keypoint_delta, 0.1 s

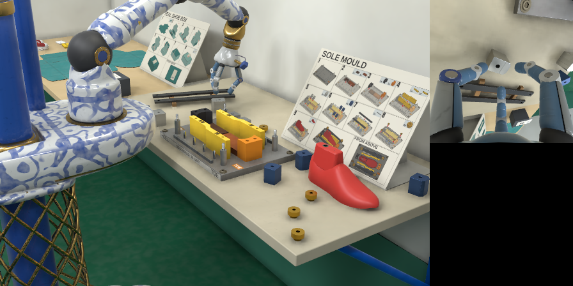R 11 581 1823, -24 97 -2, -97 -24 -10, 54, tips 0 -35 147, 30 17 147, -30 17 147. Base. Camera 1487, -1 40 92, 100 1 0

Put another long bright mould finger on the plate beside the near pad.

R500509501505502501496500501t500500500i500500500m500499500 B500500500
